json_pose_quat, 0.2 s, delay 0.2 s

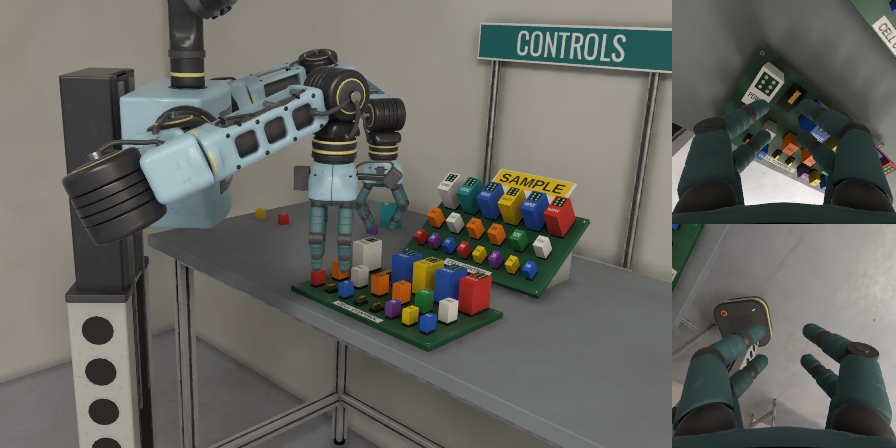R 297 -385 222, 0 0 -100, -10 -99 0, 36, tips 18 -26 131, 19 26 131, -19 26 131, -19 -26 131. L 426 91 131, 1 0 -100, 97 -23 1, 29, tips 19 22 131, 19 -23 131, -19 -22 131, -19 22 131. Base. Camera 243 -1307 541, 6 96 -28, 100 -6 2
{"right": {"position": [0.297, -0.385, 0.222], "rotation": [0.000, -0.999, 0.052, 0.001], "gripper": 0.036, "thumb": [0.018, -0.026, 0.131], "index": [0.019, 0.026, 0.131], "middle": [-0.019, 0.026, 0.131], "ring": [-0.019, -0.026, 0.131]}, "left": {"position": [0.426, 0.091, 0.131], "rotation": [0.004, 0.785, 0.620, 0.004], "gripper": 0.029, "thumb": [0.019, 0.022, 0.131], "index": [0.019, -0.023, 0.131], "middle": [-0.019, -0.022, 0.131], "ring": [-0.019, 0.022, 0.131]}, "base": [0.000, 0.000, 0.000]}

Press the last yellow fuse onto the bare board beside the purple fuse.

{"right": {"rotation": [-0.001, -0.999, 0.052, 0.001]}, "left": {"position": [0.376, 0.218, 0.124], "rotation": [-0.003, 0.622, 0.783, 0.002], "thumb": [0.019, 0.023, 0.131], "index": [0.019, -0.022, 0.131]}}
